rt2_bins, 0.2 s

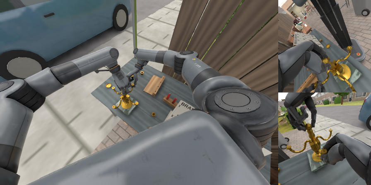R 512 -143 162, -68 18 -71, 25 97 1, 3, tips 17 37 123, 24 55 124, 6 59 123, -14 43 56. L 449 -53 239, -1 0 -100, 95 31 -1, 20, tips 22 -29 123, 25 -66 124, 6 -66 124, -14 -43 57. Base. Head -23 59. Camera 112 -26 751, 47 -20 -86, -39 -92 0

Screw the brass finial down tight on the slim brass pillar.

0 128 128 128 128 128 128 255 128 128 128 128 128 128 128 128 128 128 128 128 128 128 128 128 128 128 238 135 151 138 129 116 133 128 117 133 128 128 128 128 128 128 128 128
